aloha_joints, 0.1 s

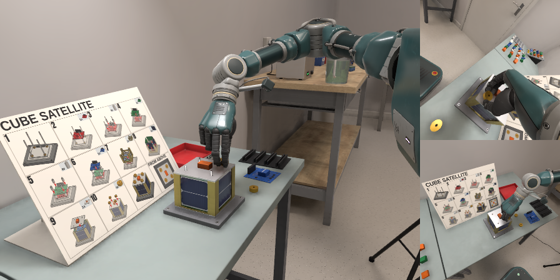R joints 107 60 -116 112 123 -49 -53, 446 -120 123, 1 1 -100, 2 100 1, 18, tips 14 31 124, 23 64 125, 6 63 124, -10 40 61, -21 39 56. Torso joints 629. Base. Camera 269 620 420, 26 -91 -31, -96 -27 -1
[1.865, 1.041, -2.033, 1.961, 2.149, -0.855, -0.926, 0.18, 0.014, 0.031, 0.124, 0.023, 0.064, 0.125, 0.006, 0.063, 0.124, -0.010, 0.040, 0.061, -0.021, 0.039, 0.056, 0.629, 0.000, 0.000, 0.000]

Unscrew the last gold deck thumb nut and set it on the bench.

[1.812, 0.961, -1.973, 1.847, 2.270, -1.045, -1.245, 0.03, 0.016, 0.040, 0.121, 0.023, 0.059, 0.124, 0.006, 0.061, 0.124, -0.010, 0.040, 0.059, -0.020, 0.040, 0.055, 0.629, 0.000, 0.000, 0.000]
